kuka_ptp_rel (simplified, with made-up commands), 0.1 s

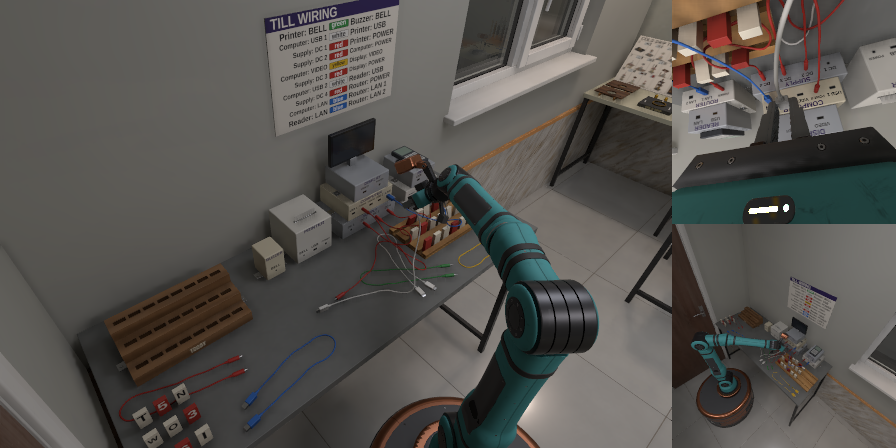R joints 20 -9 115 37 44 -57, 669 -122 970, 66 21 -72, -29 96 1, 16. Camera -261 519 1807, 71 -29 -64, -38 -93 0

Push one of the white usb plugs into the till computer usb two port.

PTP_REL {A1 -1.07, A2 1.54, A3 -0.56, A4 0.10, A5 -1.40, A6 0.34}
GRIP(0.1)
